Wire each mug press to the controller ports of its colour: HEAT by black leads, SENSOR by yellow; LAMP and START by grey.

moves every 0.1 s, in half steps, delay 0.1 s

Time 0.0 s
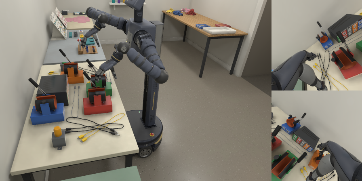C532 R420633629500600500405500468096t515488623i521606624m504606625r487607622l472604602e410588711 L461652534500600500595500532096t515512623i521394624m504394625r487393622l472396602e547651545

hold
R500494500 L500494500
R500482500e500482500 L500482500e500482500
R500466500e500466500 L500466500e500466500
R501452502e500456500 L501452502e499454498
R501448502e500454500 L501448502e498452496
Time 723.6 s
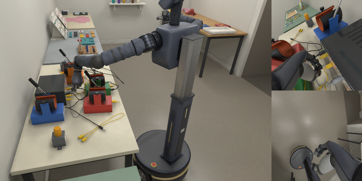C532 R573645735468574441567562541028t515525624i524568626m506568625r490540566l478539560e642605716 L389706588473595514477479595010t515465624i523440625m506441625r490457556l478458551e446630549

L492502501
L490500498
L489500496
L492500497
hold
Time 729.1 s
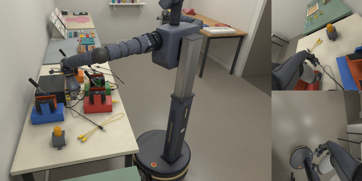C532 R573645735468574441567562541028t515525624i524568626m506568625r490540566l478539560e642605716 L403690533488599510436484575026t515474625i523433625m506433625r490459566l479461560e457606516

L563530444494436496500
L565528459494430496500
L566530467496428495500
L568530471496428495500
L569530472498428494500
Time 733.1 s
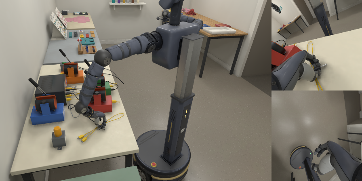C532 R574645735468574441567562541028t515525624i524568626m506568625r490540566l478539560e642605716 L453724504508599493434501425010t515464624i524440625m506438624r490460561l479461555e460609513

L523458529500518500500t502479492m500510496r500499497l500499498
L533462536500528500500
L534474538500534500500
L534484538500538500500r499499498l500499499
L536490537500538500500
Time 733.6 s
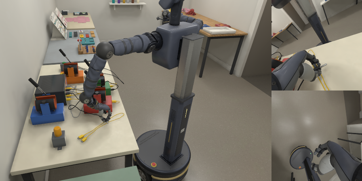C532 R574645735468574441567562541028t515525624i524568626m506568625r490540566l478539560e642605716 L460716513506599491418500442010t515464624i524440625m506439625r491459557l479460552e463597509

L537494536502538499500
L537496536502538499500
L537496536500540500500
L533496531499540498500
L529498527499538498500
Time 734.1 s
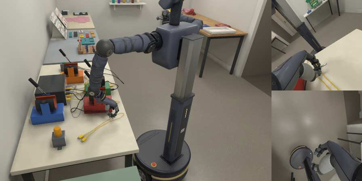C532 R573645735468574441567562541028t515525624i524568626m506568625r490540566l478539560e642605716 L470714523503599490403500475010t516465624i524439625m506439624r490458556l478459552e464593509

L526498524500538500500
L527498523500540500500
L527498523500540500500
L526500524500540500500
L526500524500538500500
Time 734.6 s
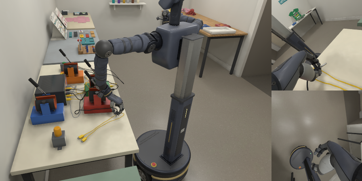C532 R573645735468574441567562541028t515525624i524568626m506568625r490540566l478539560e642605716 L477714529499599490401500512010t517465624i524439625m506440624r490458556l478459552e463595510

L526500524500538500500t499479492m499508497r500499499l500499499
L524500525500540500500
L524500525500540500500
L523500527500538500500
L522498530500538500500
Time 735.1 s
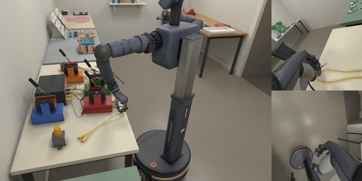C532 R573645735468574441567562541028t515525624i524568626m506568625r490540566l478539560e642605716 L483714536495599491412500547010t516465624i524439625m506439625r490457555l478458551e460601512

L519498529500540500500
L519500529500540500500
L518500531500538500500
L514500533498538501500
L512500534500538500500
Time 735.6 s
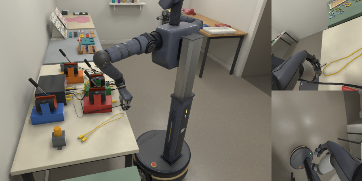C532 R573645735468574441567562541028t515525624i524568626m506568625r490540566l478539560e642605716 L488714544492599493434500575010t516465624i524439625m506439625r490457555l478458551e458611516

L511500535500540500500
L511500535500540500500e489550531
L511500535500540500500t498479492i498512496e489548535
L507500536500538500500t501477491m500509496
L508500534499538498500
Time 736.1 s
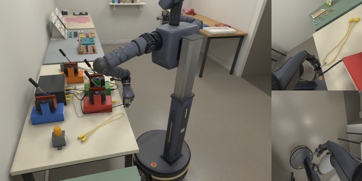C532 R573645735468574441567562541028t515525624i524568626m506568625r490540566l478539560e642605716 L490714553490599496466500594010t518464624i523438626m506441624r490457555l478458551e456625523

L508498529500532500500
L508498523500522500500
L507500512499512498500
hold
hold
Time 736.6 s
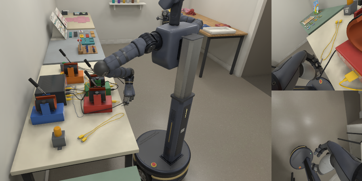C532 R573645735468574441567562541028t515525624i524568626m506568625r490540566l478539560e642605716 L490714558490599498486501599006t524460623i524435627m506444623r490457555l478458551e455633529

L495496498
L484490494
L479488492
L478488490
L478490490
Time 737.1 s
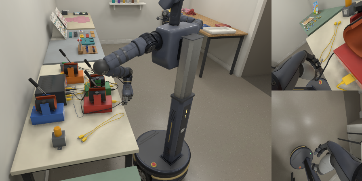C532 R573645735468574441567562541028t515525624i524568626m506568625r490540566l478539560e642605716 L487712557490599498486501599006t523461623i524435626m506443623r490457555l478458551e455629527

L481492491
L489496494
L497498497501500502500t494487495i498513496m500503499
hold
hold
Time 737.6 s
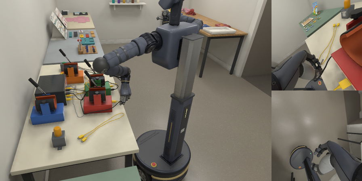C532 R573645735468574441567562541028t515525624i524568626m506568625r490540566l478539560e642605716 L483711556490599498486500599008t522461624i524436626m505442624r490457555l478458551e455625524

L500500500
hold
L500492500498506512500
L499484498497510523500
L498482501497514528500
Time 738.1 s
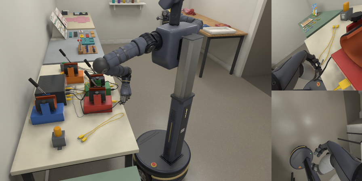C532 R573645735468574441567562541028t515525624i524568626m506568625r490540566l478539560e642605716 L483709555481598498490500599008t521462624i524436626m505442624r490457555l478458551e455627525

L495482504498516525500t496484494i498514496m500505498
L496488506501524517500t497485495i498513496
L495494504501530506500t497486495i498512496
L495496504501534502500
L495498504500534500500
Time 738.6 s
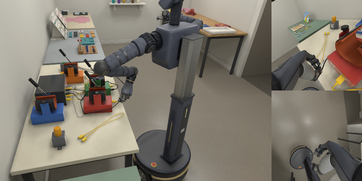C532 R573645735468574441567562541028t515525624i524568626m506568625r490540566l478539560e642605716 L481706557469595503510500599008t519463624i524437626m505442624r490457555l478458551e455631527

L496500506498534501500
L496500506500534500500
L498500505500530500500
L498500505500526500500e487492516
L497500503500518500500e481490528
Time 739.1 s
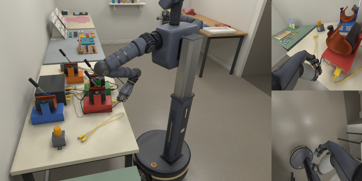C532 R573645735468574441567562541028t515525624i524568626m506568625r490540566l478539560e642605716 L481706558472595511539501592008t519463624i524437626m505442624r490457555l478458551e456631526

L496500502501508502500
L500500500500502500500
hold
hold
L497506499498494490500
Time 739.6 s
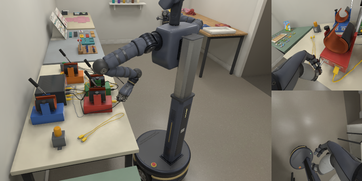C532 R573645735468574441567562541028t515525624i524568626m506568625r490540566l478539560e642605716 L480706559472595514545500589008t519463624i524437626m505442624r490457555l478458551e453630529

L493514499493490479500
L491518500493488475500
L491518500495488474500
L491516500496488476500
L493516499496488476500
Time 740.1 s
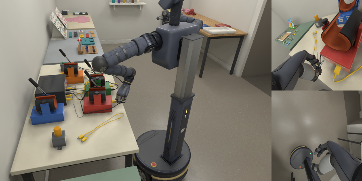C532 R573645735468574441567562541028t515525624i524568626m506568625r490540566l478539560e642605716 L479710558490599507536497593008t519463624i524438626m505442624r490457555l478458551e453624527

L494518501496488476500
L494520501498490479500
L494522501499494487500
L495522498
L499514498
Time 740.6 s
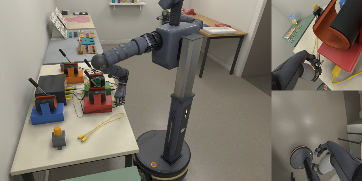C532 R573645735468574441567562541028t515525624i524568626m506568625r490540566l478539560e642605716 L478716558506600505527494596008t519463624i524438626m505442624r490457555l478458551e453621525

hold
L500500500
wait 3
L493500499
L488500498502502499500
L488500498
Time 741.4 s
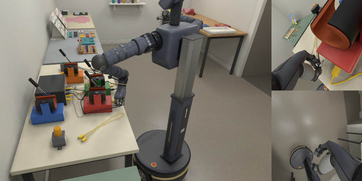C532 R573645735468574441567562541028t515525624i524568626m506568625r490540566l478539560e642605716 L477717558506600505527494596008t519463624i524438626m505442624r490457555l478458551e453621525

L488500498500500500500
L488500498
L488500498
L492500497
Lt498484494i498512497
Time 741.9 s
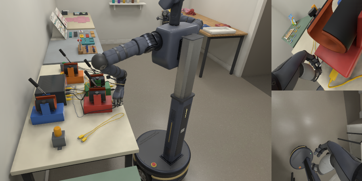C532 R573645735468574441567562541028t515525624i524568626m506568625r490540566l478539560e642605716 L474717558507600505528493596008t519463624i524438626m505442624r490457555l478458551e453620524

Lt498482493i498513496m501506497
hold
hold
L494500501t499479491i498514495m500508497
L489500500t499478491
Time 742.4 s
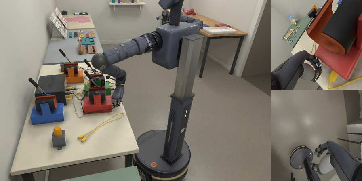C532 R573645735468574441567562541028t515525624i524568626m506568625r490540566l478539560e642605716 L474717557507600505527493596008t519462624i524438626m506442624r490457555l478458551e453619524

L485500500
L480500498i498514495
L475500498
L471500498
L469500498
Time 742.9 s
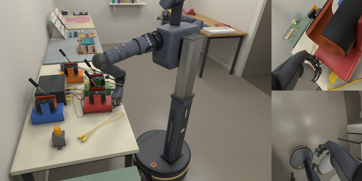C532 R574645735468574440567562541028t515525624i524568626m506568625r490540566l478539560e642605716 L473717557507600505526493596007t519463624i523439626m506442624r490457555l478458551e453619523

L469500498
hold
L475500502
hold
hold
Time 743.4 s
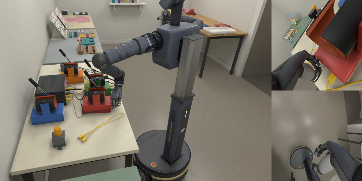C532 R574645735468574441567562541028t515525624i524568626m506568625r490540566l478539560e642605716 L471717556506600505526494596007t519463624i523439626m506442624r490457555l478458551e454618523

hold
hold
hold
hold
hold
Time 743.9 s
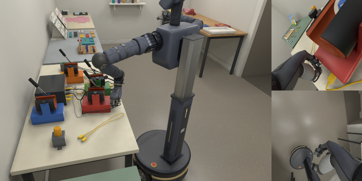C532 R574645735468574441567562541028t515525624i524568626m506568625r490540566l478539560e642605716 L470717556506600505526493596008t519463624i524439626m506442624r490457555l478458551e454617523

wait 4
L489500505
hold
hold
hold
L498500505496502502500
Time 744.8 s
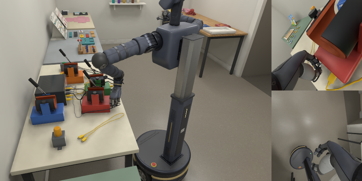C532 R574645735468574441567562541028t515525624i524568626m506568625r490540566l478539560e642605716 L470717556507600505527493596008t519463624i524439626m506442624r490457555l478458551e454617523

L503502507491502504500
L504504509485498505500
L500504509479492507500
L495502509481488512500
L493500505488488518500e488520533
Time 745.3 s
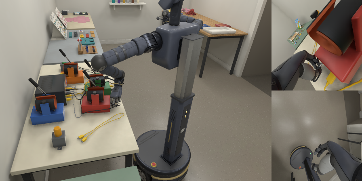C532 R573645735468574441567562541028t515525624i524568626m506568625r490540566l478539560e642605716 L469718557502600493523507597007t519463624i525439626m507442624r490457555l478458551e452623528

L494500502494486520500e493516525
L492500501494484520500
L493500499496488515500m499509496
hold
Lt503477490m499510495
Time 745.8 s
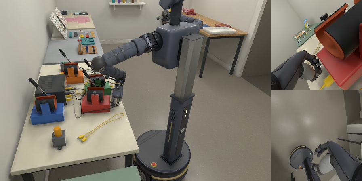C532 R574645735468574441567562541028t515525624i524568626m506568625r490540566l478539560e642605716 L469717558488598486510515598007t517463624i524441625m506441625r490457555l478458551e450628534

hold
L496500500
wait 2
L497498499
L497496499
L495496498500500500500
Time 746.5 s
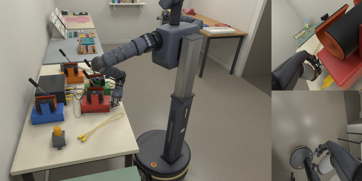C532 R574645735468574441567562541028t515525624i524568626m506568625r490540566l478539560e642605716 L468717558488598486510515598006t517462624i525441625m506441624r490457555l478458551e450628534

L493498499t504478491i497511496m500511495
L488498498
L487500499t503482493i498509497
Lt498490496i499504498m500506497r500500501l500500501
hold
